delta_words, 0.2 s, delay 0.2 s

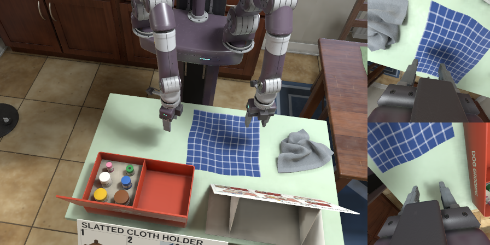R -23 1029 737, 0 100 0, -36 0 -93, 53. L 306 1006 724, 0 100 1, -100 0 -6, 55. Base. Camera 1155, 2 81 58, 100 -3 0

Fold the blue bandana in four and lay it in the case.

R right 2 up 1 away 2 tipaway 0 L right 2 away 2 tipaway 0 B476507603
